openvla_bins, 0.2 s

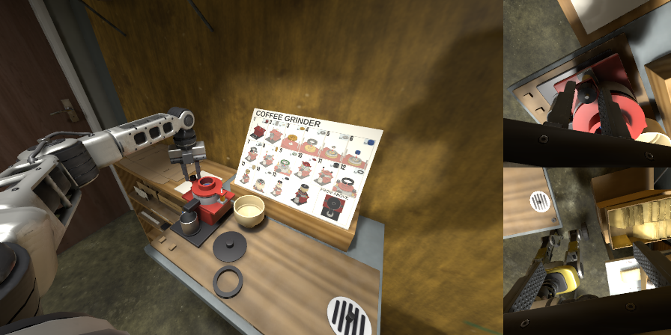R 372 8 0, 0 84 54, 86 27 -43, 110. L -209 31 663, 0 84 54, 96 -16 25, 29. Base. Camera 548, 0 -84 -54

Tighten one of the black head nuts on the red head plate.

128 128 128 128 128 128 255 128 128 128 128 55 81 68 128 128 128
